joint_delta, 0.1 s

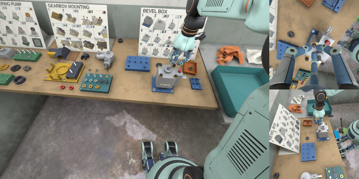R joints 1 10 90 0 69 -170, 469 -10 168, 0 0 -100, -98 20 0, 15, tips 0 -16 147, 13 8 146, -13 8 147. Torso joints 175. Camera 48 210 560, 53 0 -85, 0 -100 0

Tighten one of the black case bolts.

R500504511500484501501t500500500i501501500m500500500
